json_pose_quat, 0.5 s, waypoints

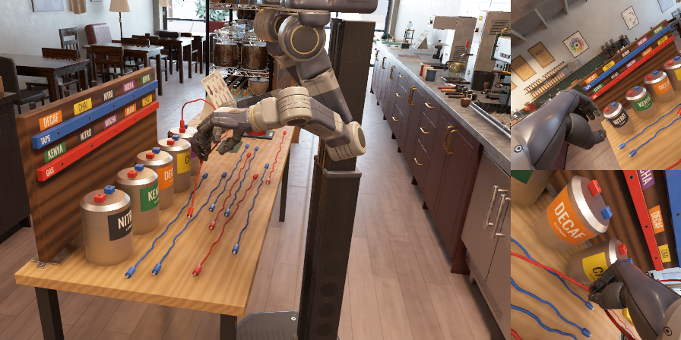R 307 -300 148, -10 -35 -93, 96 -28 0, 0, tips 15 40 126, 20 52 126, 3 52 126, -13 47 121, -28 49 109. L 284 269 395, 37 -30 -88, -78 41 -47, 26, tips 15 -26 125, 21 -67 125, 4 -68 125, -12 -68 121, -28 -70 109. Base. Camera 327 1263 734, -13 -92 -37, -99 12 4
{"right": {"position": [0.307, -0.300, 0.148], "rotation": [0.110, 0.785, 0.591, -0.148], "gripper": 0.000, "thumb": [0.015, 0.040, 0.126], "index": [0.020, 0.052, 0.126], "middle": [0.003, 0.052, 0.126], "ring": [-0.013, 0.047, 0.121], "little": [-0.028, 0.049, 0.109]}, "left": {"position": [0.284, 0.269, 0.395], "rotation": [0.087, -0.492, 0.835, -0.233], "gripper": 0.026, "thumb": [0.015, -0.026, 0.125], "index": [0.021, -0.067, 0.125], "middle": [0.004, -0.068, 0.125], "ring": [-0.012, -0.068, 0.121], "little": [-0.028, -0.070, 0.109]}, "base": [0.000, 0.000, 0.000]}

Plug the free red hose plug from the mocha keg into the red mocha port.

{"right": {"position": [0.296, -0.341, 0.084], "rotation": [0.111, 0.785, 0.591, -0.147], "thumb": [0.017, 0.064, 0.116], "index": [0.019, 0.038, 0.121], "middle": [0.004, 0.046, 0.123]}, "left": {"rotation": [0.086, -0.492, 0.835, -0.233], "gripper": 0.027, "thumb": [0.015, -0.025, 0.125], "index": [0.021, -0.068, 0.125], "ring": [-0.013, -0.069, 0.121], "little": [-0.027, -0.070, 0.109]}}
